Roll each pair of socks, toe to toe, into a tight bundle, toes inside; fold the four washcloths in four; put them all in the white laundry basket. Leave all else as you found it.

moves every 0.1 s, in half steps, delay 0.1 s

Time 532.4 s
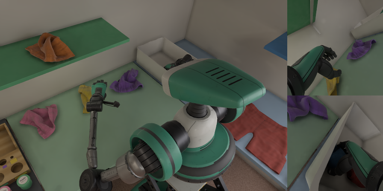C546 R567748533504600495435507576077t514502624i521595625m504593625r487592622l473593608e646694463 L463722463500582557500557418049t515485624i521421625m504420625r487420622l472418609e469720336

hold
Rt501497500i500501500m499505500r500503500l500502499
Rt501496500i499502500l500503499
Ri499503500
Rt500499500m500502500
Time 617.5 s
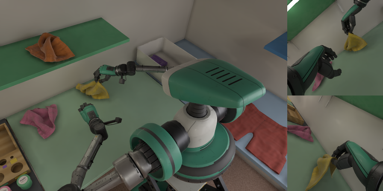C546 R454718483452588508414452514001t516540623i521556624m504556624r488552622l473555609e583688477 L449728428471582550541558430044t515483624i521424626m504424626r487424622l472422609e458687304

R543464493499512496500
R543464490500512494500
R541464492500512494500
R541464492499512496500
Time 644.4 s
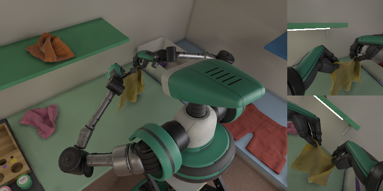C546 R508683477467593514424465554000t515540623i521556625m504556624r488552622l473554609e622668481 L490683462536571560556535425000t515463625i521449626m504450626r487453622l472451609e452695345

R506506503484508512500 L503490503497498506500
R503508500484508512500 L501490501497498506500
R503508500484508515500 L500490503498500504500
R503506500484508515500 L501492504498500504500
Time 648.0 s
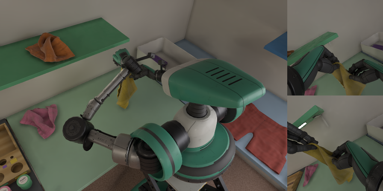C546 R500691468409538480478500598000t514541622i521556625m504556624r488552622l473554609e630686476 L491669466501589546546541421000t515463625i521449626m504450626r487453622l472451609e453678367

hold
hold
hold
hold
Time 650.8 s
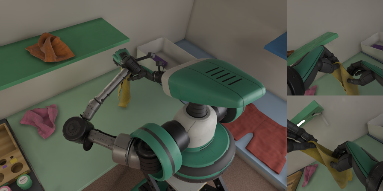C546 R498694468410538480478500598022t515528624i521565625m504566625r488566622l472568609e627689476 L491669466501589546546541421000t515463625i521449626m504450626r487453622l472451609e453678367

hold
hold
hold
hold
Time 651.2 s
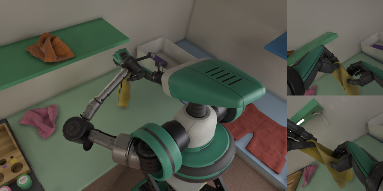C546 R497694468410538480478500598024t515528624i521566625m504567625r488567622l472568609e627689476 L491669466501589546546541421000t515463625i521449626m504450626r487453622l472451609e453678367

hold
hold
hold
hold
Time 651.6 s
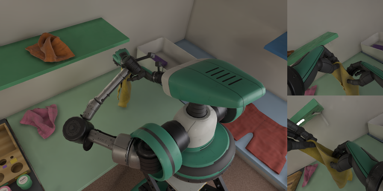C546 R497694468410538480478500598024t515527624i521566625m504567625r488567622l472568609e627689476 L491669466501589546546541421000t515463625i521449626m504450626r487453622l472451609e453678367

hold
hold
hold
hold
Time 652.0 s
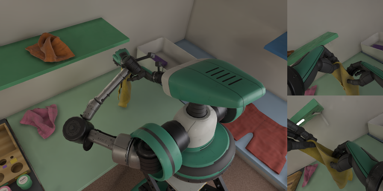C546 R497694468410538480478500598024t515527624i521566625m504567625r488567622l472568609e627689476 L491669466501589546546541421000t515463625i521449626m504450626r487453622l472451609e453678367

hold
hold
hold
hold
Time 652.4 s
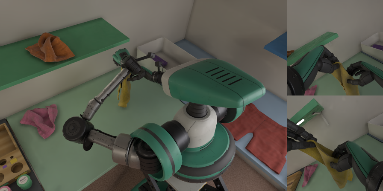C546 R497694468410538480478500598024t515527624i521566625m504567625r488567622l472568609e627689476 L491669466501589546546541421000t515463625i521449626m504450626r487453622l472451609e453678367

hold
hold
hold
hold
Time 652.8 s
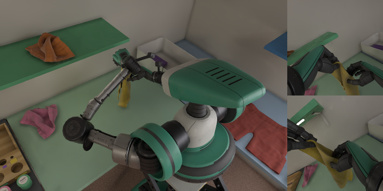C546 R497694468410538480478500598024t515527624i521566625m504567625r488567622l472568609e627689476 L491669466501589546546541421000t515463625i521449626m504450626r487453622l472451609e453678367

hold
hold
hold
hold
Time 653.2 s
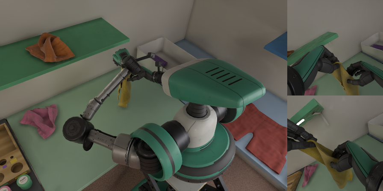C546 R497694468410538480478500598024t515527624i521566625m504567625r488567622l472568609e627689476 L491669466501589546546541421000t515463625i521449626m504450626r487453622l472451609e453678367

hold
hold
R502502496500498500500r500501500l500501500 L502498496500508500500
R504506493500494500500t500499500i500501500 L504496493500518500500
R506508492499490501500 L504496493501522499500
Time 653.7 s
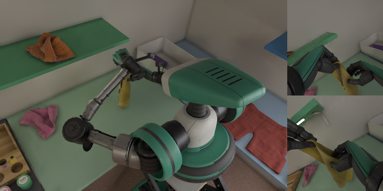C546 R497695468410538479477500597024t515527624i521566625m504567625r488567622l472569609e627689476 L492669466503589546542541419000t515463625i521449626m504450626r487453622l472451609e453678367

R506508492499490501500m500501500r500501500l500501500 L503496494501522499500
R506508495499490501500t500499500 L504496493500522500500
R506508495501490501500t500499500i500501500r500501500l500501500 L503494494499522499500
R504508493501492501500 L503496494499522499500e494498481
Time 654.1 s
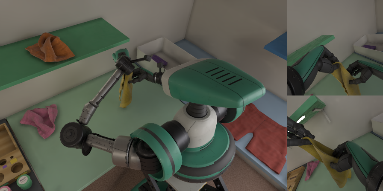C546 R499697466411537472470500595026t515526624i521567625m504567625r488568622l472570609e630688475 L493668465510589545529541413000t515463625i521449626m504450626r487453622l472451609e452679363

R506508492499492501500t500499500i500501500m500501500r500501500l500501500 L504496493500522500500
R507506493499490501500 L504494493501522499500
R506508495500490500500t500499500i500501500r500501500l500501500 L504496493501522499500
R506508495500492500500 L503496494500522500500
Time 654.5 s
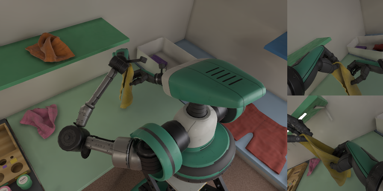C546 R500698464413536466464500593028t515526624i521568625m504568625r488569622l472571609e633687474 L494668463518589543514541410000t515463625i521449626m504450626r487453622l472451609e451680359

R504508493499492501500t500499500i500501500m500501500r500501500l500501500 L503496494500522500500
R504506493499490501500 L504494493500522500500
R504506493501490501500t500499500i500501500l500501500 L504496493499522499500
R504506493501490501500 L504496496499522499500
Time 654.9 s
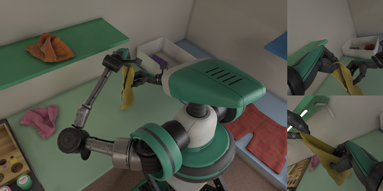C546 R501700463415535460457500590029t515525624i521569625m504569625r488570622l472572609e635686473 L495667462524589539499541409000t515463625i521449626m504451626r487453622l472451609e450680358

R504508493499490501500t500499500m500501500r500501500l500501500 L504496496501522499500
R506508495499492501500 L504494493501522499500
R506508495499492501500 L503496494500520500500
R503504494 L503498497500512500500
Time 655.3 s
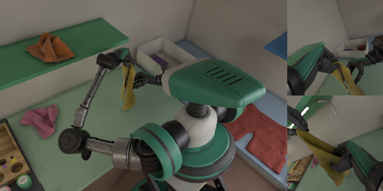C546 R502702461418534455452500588031t514524624i521570625m503570625r488571622l472572609e637685472 L496666461531588535485541410000t515463625i521449626m504451626r487453622l472451609e451682358

R501500499500498500500
L501498499
hold
hold
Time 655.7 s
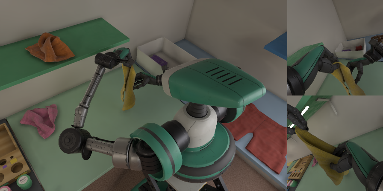C546 R503702461419534453450500587031t514524624i521570625m503570625r488571622l472572609e638684472 L496666461532588534482541410000t515463625i521449626m504451626r487453622l472451609e451682359

hold
hold
hold
hold
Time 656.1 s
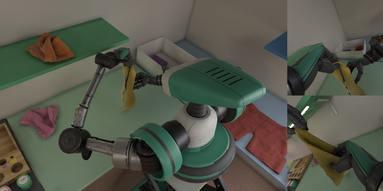C546 R503702461419534453450500587031t514524624i521570625m503570625r488571622l472572609e638684472 L496666461532588534482541410000t515463625i521449626m504451626r487453622l472451609e451682359

hold
hold
hold
hold
hold
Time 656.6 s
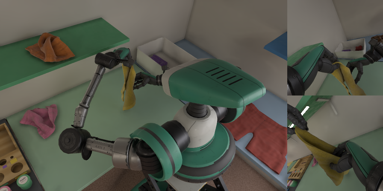C546 R503702461419534453450500587031t514524624i521570625m503570625r488571622l472572609e638684472 L496666461532588534482541410000t515463625i521449626m504451626r487453622l472451609e451682359

hold
hold
hold
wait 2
R500510500500498500500
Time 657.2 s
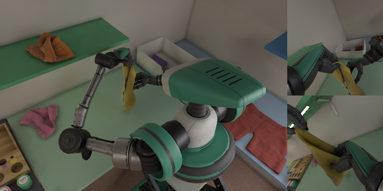C546 R503702461419534453450500587031t514524624i521570625m503570625r488571622l472572609e638684472 L496666461532588534482541410000t515463625i521449626m504451626r487453622l472451609e451682359

R500522503r500499500
R501526504500498500500
R501524504500498500500m500499500
R501524504500498500500
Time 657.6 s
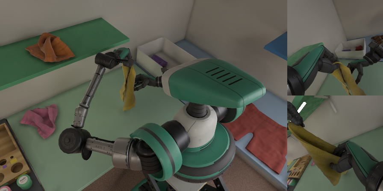C546 R503706461419534452449500586031t514524624i521570625m503570625r488570622l472572609e638686472 L496666461532588534482541410000t515463625i521449626m504451626r487453622l472451609e451682359

R500526503500496500500t501501500r500499500l500498500
R500526503i500499500l500499500
R498524504500498500500
R500512503
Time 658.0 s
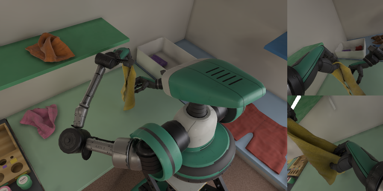C546 R503712462420534450447500585030t515524624i521569625m504569625r488569622l472571609e638688471 L496666461532588534482541410000t515463625i521449626m504451626r487453622l472451609e451682359

Rr500501500
hold
R500500500
R500500500
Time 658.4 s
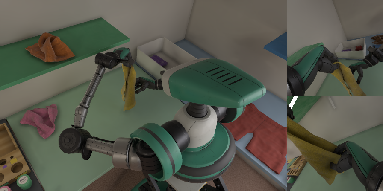C546 R503713462421534450447500585029t515525624i521569625m504569625r488570622l472571609e638689471 L496666461532588534482541410000t515463625i521449626m504451626r487453622l472451609e451682359

hold
hold
hold
hold
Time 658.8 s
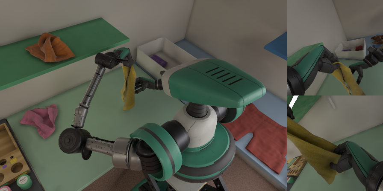C546 R503713462421534450447500585029t515525624i521569625m504569625r488570622l472571609e638689471 L496666461532588534482541410000t515463625i521449626m504451626r487453622l472451609e451682359

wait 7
Rt500502500i500498500m500498500r500497500l500498500
R500498500t500506499i500497500r500493500l500494500
Rt501513497i499494499m501496499
Rt501516496i499492498m501495499r500495500l501495500
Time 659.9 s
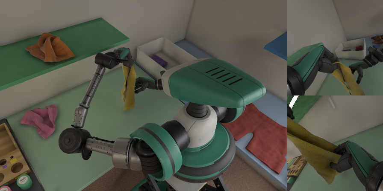C546 R503713463421534450447500585026t515527624i521567625m504568625r488567622l472569609e638689471 L496666461532588534482541410000t515463625i521449626m504451626r487453622l472451609e451682359

Rt501511498r500497500
Rt500508498i500495499m500496499r500497500l500497500
R501498501i500496500r500497500l500497500
Rt500505498i500496499m500497499r500497500l500497500
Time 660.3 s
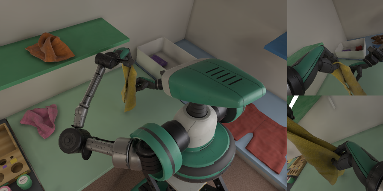C546 R503713463421534450447500585005t516541621i520560623m504563624r488562622l473564609e638689471 L496666461532588534482541410000t515463625i521449626m504451626r487453622l472451609e451682359

R499498501i500496499m500497500r500497500l500497500
R499498501t500504499i500496499
Rt500505499m500498500
Rt500506498i500495498m500498499r500499500l500499500
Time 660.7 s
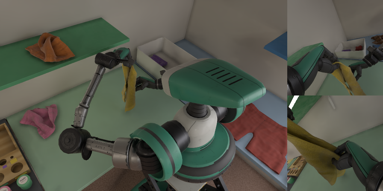C546 R502713463421534450447500585002t516542621i521559624m504560624r488558622l472560609e638688471 L496666461532588534482541410000t515463625i521449626m504451626r487453622l472451609e451682359

R500498500t500507498i500494499m500497500r500498500l500498500
R501498501m500497499
R501498501i500493498
Rt500508497i500493498m500497499r500498500l500498500
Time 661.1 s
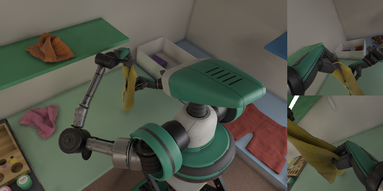C546 R503713463421534450447500585001t516542622i521558625m504559624r488556622l472558609e638688471 L496666461532588534482541410000t515463625i521449626m504451626r487453622l472451609e451682359

Rt500509497
hold
Ri499492497m500497499
R500498500m500496499r500499500l500499500
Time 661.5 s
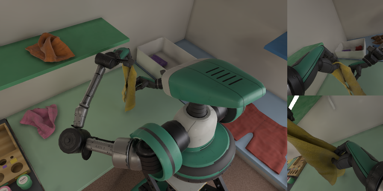C546 R503712463421534450447500585001t517542622i521558625m504558624r488554622l472556609e638688471 L496666461532588534482541410000t515463625i521449626m504451626r487453622l472451609e451682359

hold
hold
Rt501510496
hold
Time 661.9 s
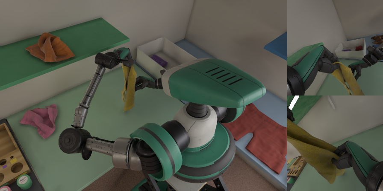C546 R503712463421534450447500585001t516542622i520558625m504558625r488554622l472556609e638688471 L496666461532588534482541410000t515463625i521449626m504451626r487453622l472451609e451682359

hold
hold
Ri500491497
hold
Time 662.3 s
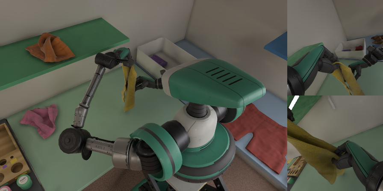C546 R503712463421534450447500585001t516542622i520558625m504558625r488554622l472556609e638688471 L496666461532588534482541410000t515463625i521449626m504451626r487453622l472451609e451682359

hold
hold
R510490505510498493500 L499498493497494503500
R522480509519498485500 L496494487497486506500
R528476512522496482500e517440506 L495492486497482506500
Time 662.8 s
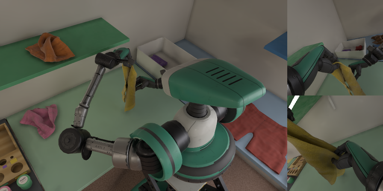C546 R503712464421537450446499584001t516542622i521558625m504558625r488554622l472556609e638686472 L496666460531589533483540410000t515463625i521449626m504451626r487453622l472451609e451681358

R527478511522496482500e514446503 L496492484497482506500
R525476512523496484500 L495494486494482505500
R525476512523496484500 L495496486494482505500
R525474512522496482500 L495500486497484506500
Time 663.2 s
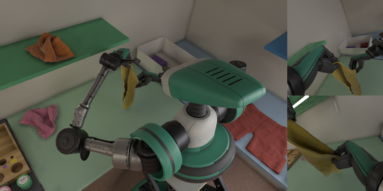C546 R509707467428554457444491582001t516542622i521558625m504558625r488554622l472556609e642675472 L495665457523591535494537407000t515463625i521449626m504451626r487453622l472451609e449678356

R526472514522496482500 L493502484497484506500e493484484
R527472511522496482500 L495506483494484505500
R527472511520496484500 L495508483494482505500
R525472512522496485500 L495510486497482506500
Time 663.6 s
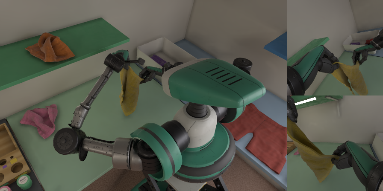C546 R515702470437569465440485579001t517542622i521558625m504558625r488554622l472556609e645670470 L493665454515593534504534406000t515463625i521449626m504451626r487453622l472451609e448675354

R524470511523496484500 L496512487497482506500
R522470509522496482500 L498516486496484504500
R521470508522498482500 L499518487494484505500
R518470508523498484500 L500520489496482507500
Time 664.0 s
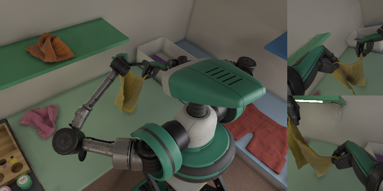C546 R521697473447581476436480575001t517542622i521558625m504558625r488554622l472556609e648667469 L492668451508594533515532406000t515463625i521449626m504451626r487453622l472451609e448674353

R518472508523496484500 L502522490497482506500
R517472506522496482500 L502524490496484504500
R515472505520496484500 L503522492494484505500
R514474503520496484500 L504522493496482507500
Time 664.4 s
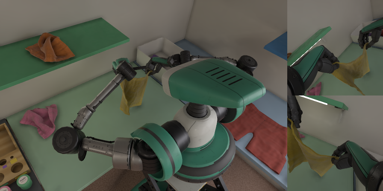C546 R525691475457590490432476570001t517542622i521558625m504558625r488554622l472556609e647666469 L492673448500595531526530408000t515463625i521450626m504451626r487453622l472451609e448673354

R513476502522498482500 L507522496497482506500
R511478500523498484500 L509524497496482504500
R511480500523496484500 L509524497494482505500
R511482500522496482500 L509524497496484507500
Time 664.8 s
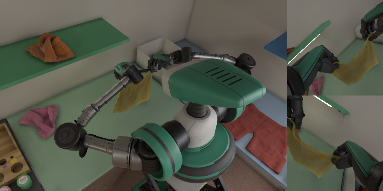C546 R528686477469595504428473564001t517542622i521558625m504558625r488554622l472556609e645664471 L493678447493596527537528411000t515462625i521450626m504451626r487453622l472451609e449673358

R510482499520496484500 L509522497497486506500
R504488499513498491500 L506512497498490504500
R501494499
hold
